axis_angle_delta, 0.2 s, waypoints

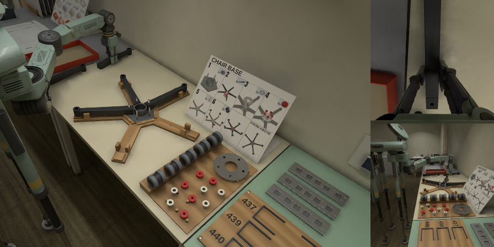R 788 382 27, 0 0 -100, 17 -99 0, 28. Base. Camera 40 -957 828, 55 51 -66, 72 -70 6

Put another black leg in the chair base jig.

position: -0.1 -0.2 1.2; rotation: 0.00 0.00 -1.00 0.5; gripper: 0.0
base: 0.0 0.0 0.0
